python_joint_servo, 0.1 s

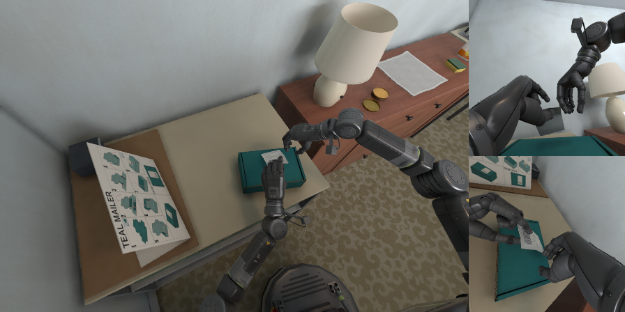R joints 105 8 -78 58 90 -65 3, 640 68 955, -5 7 -100, 66 75 2, 22, tips 15 28 125, 21 65 125, 4 66 125, -12 66 121, -28 68 109. L joints 45 45 -49 116 -59 -38 127, 597 134 967, 85 -49 -18, -33 -24 -91, 8, tips 15 -30 124, 15 -64 125, 7 -44 74, -10 -41 65, -21 -39 59. Torso joints 177. Base. Camera 299 406 1629, 47 -15 -87, -25 -97 4
right.servo_j([1.825, 0.137, -1.358, 1.011, 1.571, -1.130, 0.054])
right.gripper.move(0.022)
right.move_thumb(0.015, 0.028, 0.125)
right.move_index(0.021, 0.065, 0.125)
right.move_middle(0.004, 0.066, 0.125)
right.move_ring(-0.012, 0.066, 0.121)
right.move_little(-0.028, 0.068, 0.109)
left.servo_j([0.779, 0.791, -0.857, 2.018, -1.036, -0.663, 2.216])
left.gripper.move(0.008)
left.move_thumb(0.015, -0.030, 0.124)
left.move_index(0.015, -0.064, 0.125)
left.move_middle(0.007, -0.044, 0.074)
left.move_ring(-0.010, -0.041, 0.065)
left.move_little(-0.021, -0.039, 0.059)
torso.move(0.177)
base.move(0.000, 0.000, 0.000)

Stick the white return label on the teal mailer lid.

right.gripper.move(0.023)
left.move_index(0.016, -0.063, 0.125)
left.move_ring(-0.010, -0.041, 0.066)
left.move_little(-0.022, -0.039, 0.058)
